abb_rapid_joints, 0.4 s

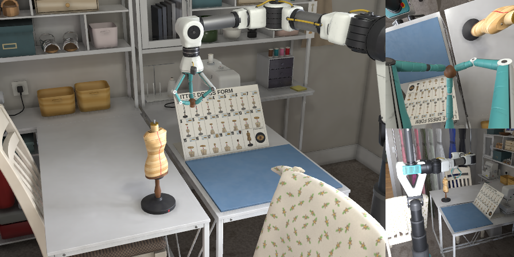R joints 99 78 -102 79 -88 87 -135, 484 -542 1095, -1 0 -100, 72 -69 -1, 23, tips 0 -17 166, 15 10 166, -16 9 166. Torso joints 513. Base. Camera 1000 980 1698, -30 -87 -39, -95 33 -1
MoveAbsJ [98.6,77.9,-102.5,78.8,-87.7,86.9,-135.4], vmax, fine, tool0;
g_MoveTo 23.0;
Set_thumb [0.0,-17.0,166.4];
Set_index [15.5,9.6,166.4];
Set_middle [-16.1,9.1,166.5];
Set_torso [513.1];
Set_base [0.0,0.0,0.0];

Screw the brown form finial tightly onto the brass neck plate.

MoveAbsJ [97.9,57.1,-103.4,55.2,-82.9,86.9,-146.6], vmax, fine, tool0;
g_MoveTo 8.4;
Set_thumb [0.0,-12.4,163.9];
Set_index [9.1,5.3,163.0];
Set_middle [-8.8,4.6,162.5];
Set_base [0.1,-0.1,0.0];
